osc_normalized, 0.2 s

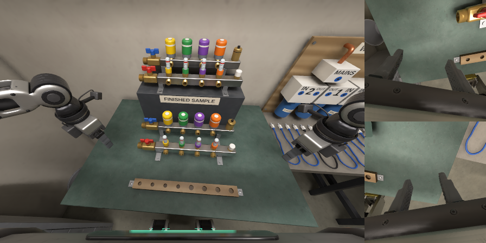R 294 -372 951, 0 0 -100, 36 -93 0, 50. L 349 295 956, 0 -1 -100, -49 -87 1, 80. Base. Head 0 50. Camera 117 0 1332, 64 0 -77, 0 -100 0

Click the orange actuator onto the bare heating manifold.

[0.000, 0.000, 0.000, 0.000, 0.000, 0.000, 0.09, -0.040, 0.150, -0.028, 0.009, -0.005, -0.003, -0.45, 0.000, 0.000, 0.000, 0.000, 0.000]
